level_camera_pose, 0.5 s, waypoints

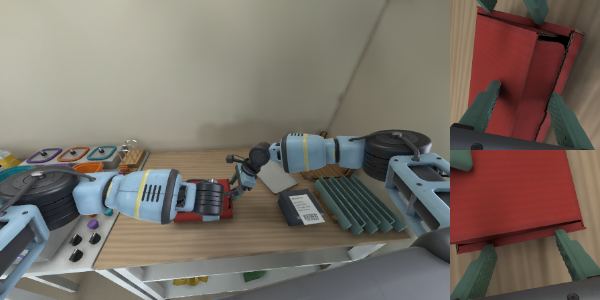R 34 512 396, -44 90 -4, -9 -1 100, 69. L -50 485 324, -6 84 54, 8 54 -84, 58. Base. Camera 1450, 0 61 79, 100 0 0
R508628349456590496491499600069 L487621331494584554508554416058 B500500500

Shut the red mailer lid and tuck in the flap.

R508631349458591496491500600070 L488625327498599513509513401077
